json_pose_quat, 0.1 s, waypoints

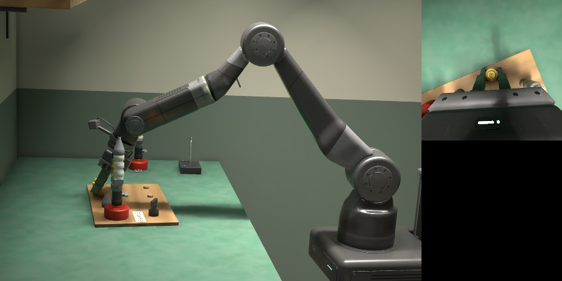R 742 -184 914, 42 -12 -90, -26 -97 0, 24. Camera 784 1613 1444, -18 -96 -21, -98 17 5
{"arm": {"position": [0.742, -0.184, 0.914], "rotation": [0.032, 0.966, -0.127, 0.224], "gripper": 0.024}}

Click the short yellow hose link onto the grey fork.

{"arm": {"position": [0.740, -0.194, 0.960], "rotation": [0.032, 0.966, -0.123, 0.227], "gripper": 0.000}}
